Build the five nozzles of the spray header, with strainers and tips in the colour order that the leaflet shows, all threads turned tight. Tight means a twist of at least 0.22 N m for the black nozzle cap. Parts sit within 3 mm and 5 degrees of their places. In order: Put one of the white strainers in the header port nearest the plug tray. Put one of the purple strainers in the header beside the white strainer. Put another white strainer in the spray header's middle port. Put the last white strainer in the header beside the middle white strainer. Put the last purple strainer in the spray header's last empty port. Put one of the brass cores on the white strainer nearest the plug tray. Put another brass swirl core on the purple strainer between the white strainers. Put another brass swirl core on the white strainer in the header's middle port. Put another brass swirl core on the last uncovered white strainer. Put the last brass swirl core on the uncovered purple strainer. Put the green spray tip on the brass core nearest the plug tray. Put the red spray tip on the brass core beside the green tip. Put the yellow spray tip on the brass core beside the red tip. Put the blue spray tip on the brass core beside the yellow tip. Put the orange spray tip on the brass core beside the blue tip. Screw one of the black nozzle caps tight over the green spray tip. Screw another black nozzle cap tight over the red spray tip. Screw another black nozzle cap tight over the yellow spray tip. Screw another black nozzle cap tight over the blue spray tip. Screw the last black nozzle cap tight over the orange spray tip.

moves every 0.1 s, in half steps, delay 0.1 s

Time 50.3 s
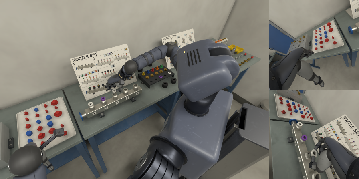C544 R468659407500600500403500525012t517528606i518565608m506545565r490543557l478541552e556609453 L409648302500600500583500444096t515512623i521394624m504394625r487393622l472396602e458644228

R502522500
R502520500t501502500i501494497
R500518500
R500512500
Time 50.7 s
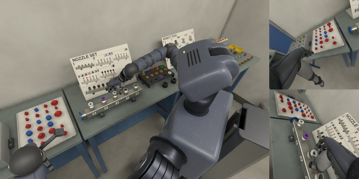C544 R469663407500600500403500525012t518528607i518565608m506545565r490543557l478541552e556612453 L409648302500600500583500444096t515512623i521394624m504394625r487393622l472396602e458644228

R500508500
hold
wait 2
Rt499501499i500498499
R500502500500502500500t500500501i500499500
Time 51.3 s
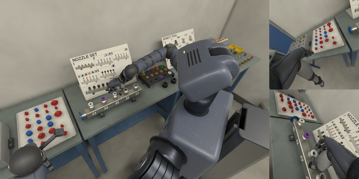C544 R469665407500600500403500525012t518527607i518564608m506545565r490543557l478541552e556613453 L409648302500600500583500444096t515512623i521394624m504394625r487393622l472396602e458644228

Rt500498500i500502500
Rt500497500i500503500
Rt500495501i500504500
R500500500t499494500i499507500m500499502r500500502l500500502
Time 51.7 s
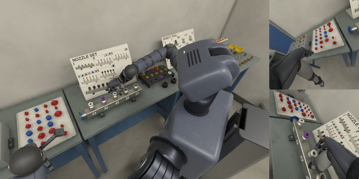C544 R469665407500600500403500526015t518526607i518566608m506545565r490543557l478541552e555613453 L409648302500600500583500444096t515512623i521394624m504394625r487393622l472396602e458644228

R500494500t499496499i499506500m500499505r500498503
R500488500t499499499m500499507r500497504l500498505e498486498
R500480500m500500506r500499503
R504472502m500500505r500500502l501499504
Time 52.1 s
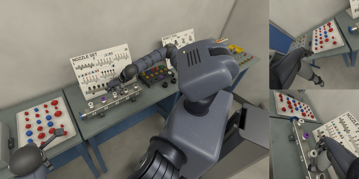C544 R469664407500600500403500526023t517521606i517573608m506544570r490540561l478540556e555611453 L409648302500600500583500444096t515512623i521394624m504394625r487393622l472396602e458644228

R520468513i500499500r500500502
R541468531r500500502
R566474548r500500502l500500501
R584482559r500500502l500500501
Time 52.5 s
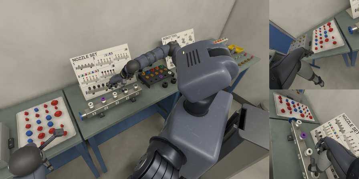C544 R474657411500600500403500526022t517521607i517572608m506544574r490540563l479539558e566609455 L409648302500600500583500444096t515512623i521394624m504394625r487393622l472396602e458644228

R590490565r500500502
R592494565r500500502e628504494
R592498565e632504484
R590500565
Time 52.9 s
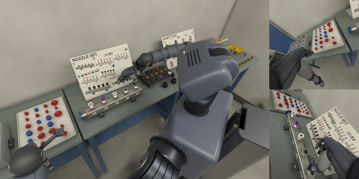C544 R493655425500600500403500526022t517522607i517572608m506544574r490540566l478539559e594610454 L409648302500600500583500444096t515512623i521394624m504394625r487393622l472396602e458644228

R590502565
R590504565
R590506565
R590508567
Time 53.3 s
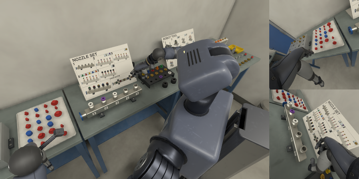C544 R513656439500600500403500526022t517522607i517572608m506544574r490540566l479539559e618613445 L409648302500600500583500444096t515512623i521394624m504394625r487393622l472396602e458644228

R590510565500498500500
R590512565e576512438
R590512565e562516442
R590514567e554512446
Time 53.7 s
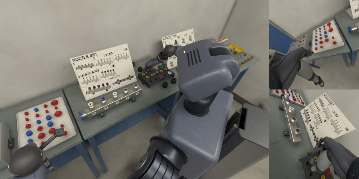C544 R532658454499600500403499525022t517522607i517572608m506544574r490540566l479539559e635615432 L409648302500600500583500444096t515512623i521394624m504394625r487393622l472396602e458644228

R590516565e544508451
R590520565e537506457
R588522565e529510463
R588528563e521508471
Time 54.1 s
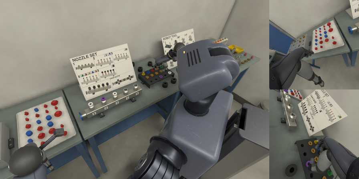C544 R551662468499600500403499525022t517522607i517572608m506544574r490540566l479539559e644617423 L409648302500600500583500444096t515512623i521394624m504394625r487393622l472396602e458644228

R586534561e515508478
R582540559e508510488
R563548546e504512492
R543554531e502508496
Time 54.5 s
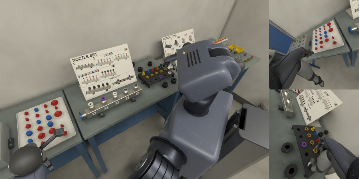C544 R569669481499600499403500525022t517522607i517572608m506544574r490540566l479539559e646619419 L409648302500600500583500444096t515512623i521394624m504394625r487393622l472396602e458644228

R520546515
R508538504
R500526500
R498520500
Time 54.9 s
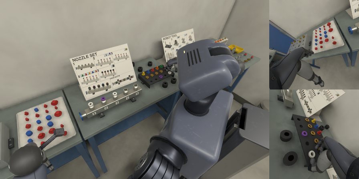C544 R573679484500600499403500525022t517522607i517572608m506544574r490540566l479539559e646620420 L409648302500600500583500444096t515512623i521394624m504394625r487393622l472396602e458644228

R500514500
R500508500
hold
hold
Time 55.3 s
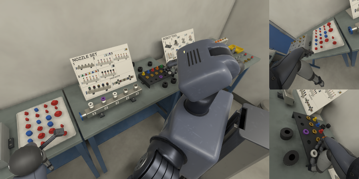C544 R573681484500600500403500525022t517521607i517572607m506544574r490540566l479539559e645620420 L409648302500600500583500444096t515512623i521394624m504394625r487393622l472396602e458644228

hold
Ri500501501
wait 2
Rt500505500i500496501
R500502500500502498500
Ri500495500
Ri501495500
R500504500500500500500t501501500i501495500
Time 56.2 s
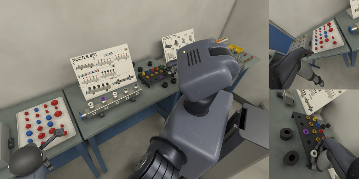C544 R572681484500600500403500526015t517526607i517568607m506544574r490540566l479539559e645620420 L409648302500600500583500444096t515512623i521394624m504394625r487393622l472396602e458644228

Rt501502500i501495501
Rt500499499i499500500
Rt500501499i500499499m500500499r500500499l500500499
Rt500502499i500498499m500500497r500500497l501500497
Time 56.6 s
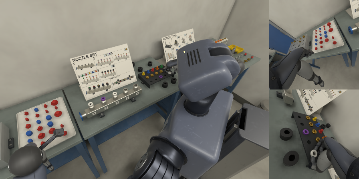C544 R572681484500600500403500526013t517526607i518564608m506544574r490540566l479539559e645620420 L409648302500600500583500444096t515512623i521394624m504394625r487393622l472396602e458644228

R502500500t500504499i500497499
R502494500m500500497r500500497
R500486500t500503499i501496499m500500497r500500497l500500498
R498476500m500500497l500500498
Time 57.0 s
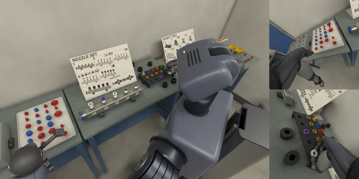C544 R573680484500600500403500526012t517528606i518565607m506544571r490540563l479539557e646619420 L409648302500600500583500444096t515512623i521394624m504394625r487393622l472396602e458644228

R500468500i501495499m500500497r500500497l500500498
R500460500m500500497r500500497l500501498
R498452498
R486442488m500500497r500501498l500501498
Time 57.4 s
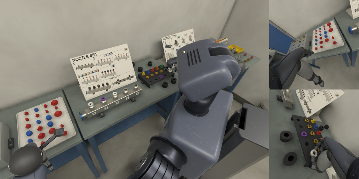C544 R572673484500600500403500526012t517528606i518565608m506544567r490540559l479540554e646619419 L409648302500600500583500444096t515512623i521394624m504394625r487393622l472396602e458644228

R469436477
R449440464e496500506
R430448450m500501500r499502499
R422456442
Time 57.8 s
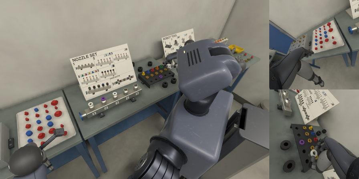C544 R565660478500600500404500526012t517528606i518565608m506544564r490541558l478541552e645618420 L409648302500600500583500444096t515512623i521394624m504394625r487393622l472396602e458644228

R420464441
R418470441
R416474439
R416478439500498502500e463498541
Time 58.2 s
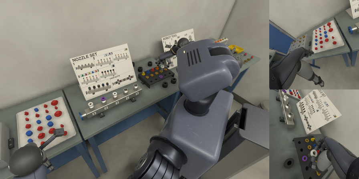C544 R547653465501600500403500526012t517528606i518565608m506545565r490543557l478541552e640615427 L409648302500600500583500444096t515512623i521394624m504394625r487393622l472396602e458644228

R416482439
R416484437
R416486437
R416488437
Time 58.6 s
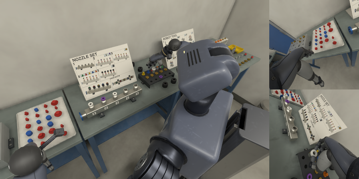C544 R530649451500600500403500525012t517528606i518565608m506545565r490543557l478541552e629614438 L409648302500600500583500444096t515512623i521394624m504394625r487393622l472396602e458644228

R414490437
R414492437
R414494437
R416498437
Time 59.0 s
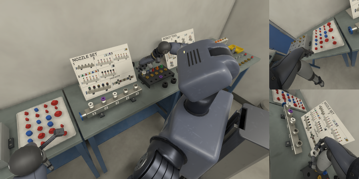C544 R511647438500600500403500525012t517528606i518565608m506545565r490543557l478541552e610612449 L409648302500600500583500444096t515512623i521394624m504394625r487393622l472396602e458644228

R416500437e389484536
R416506439e387484528
R420510441e387488518
R434520452e410500511
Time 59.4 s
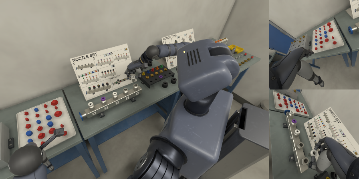C544 R494648424500600500403500525012t517528606i518565608m506545565r490543557l478541552e586609455 L409648302500600500583500444096t515512623i521394624m504394625r487393622l472396602e458644228

R455528465e438502504
R479530483e470506501
R496526494
R502518500
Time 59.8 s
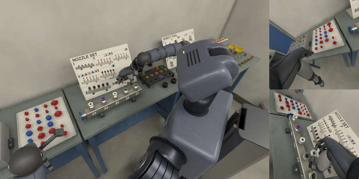C544 R485653418500600500403500526012t518528606i518565608m506545565r490543557l478541552e577610456 L409648302500600500583500444096t515512623i521394624m504394625r487393622l472396602e458644228

R500512502500498500500
hold
hold
hold
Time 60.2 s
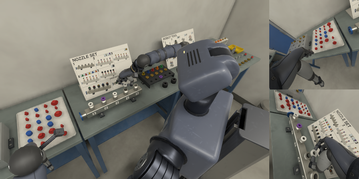C544 R485656418500600500403500525012t518528606i518565608m506545565r490543557l478541552e578611456 L409648302500600500583500444096t515512623i521394624m504394625r487393622l472396602e458644228

hold
hold
R502504500
R502508500
R502512500
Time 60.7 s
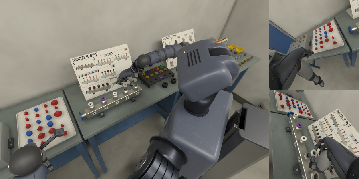C544 R485656418500600500403500525012t518528606i518565608m506545565r490543557l478541552e578611456 L409648302500600500583500444096t515512623i521394624m504394625r487393622l472396602e458644228

R500512500
R500514500
R500518500t499501499i501494497l500501500
R500522500
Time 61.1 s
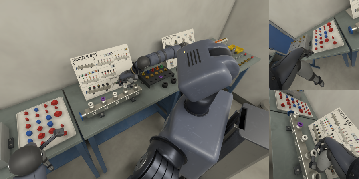C544 R485660418500600500403500524012t517528606i518565608m506545565r490543557l478541552e578612456 L409648302500600500583500444096t515512623i521394624m504394625r487393622l472396602e458644228

R500522500
R500520500
R500518500
R500512500
